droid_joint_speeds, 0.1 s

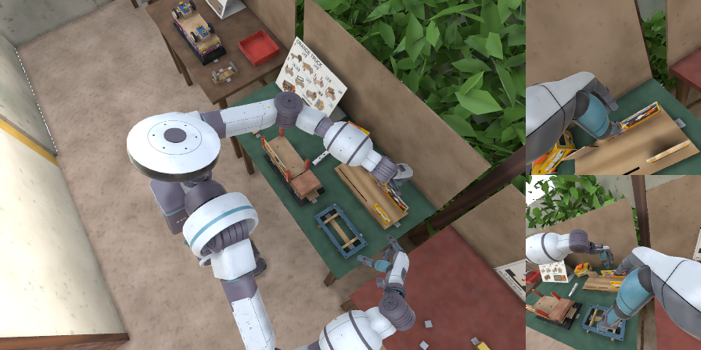R joints -21 57 49 112 112 -69 13, 448 -506 330, 0 76 -65, 100 0 0, 79, tips 21 -10 153, 22 125 154, 8 54 93. L joints 91 -7 -93 65 47 -73 77, 754 -325 161, -4 -2 -100, -100 5 4, 28, tips 21 -34 153, 30 -82 155, 6 -82 154. Torso joints 543. Base. Camera 54 -559 1574, 16 39 -91, 84 -54 -9

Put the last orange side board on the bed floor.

[0.00, 0.00, -0.01, -0.01, 0.00, 0.00, -0.01, 0.33, 0.000, 0.000, 0.000, 0.000, 0.000, 0.000, 0.000, 0.000, 0.000, -0.18, -0.12, 0.01, -0.23, -0.22, 0.01, 0.01, 0.77, 0.000, 0.000, 0.000, 0.000, 0.000, 0.000, 0.000, 0.000, 0.000, 0.000, 0.000, 0.000, 0.00]
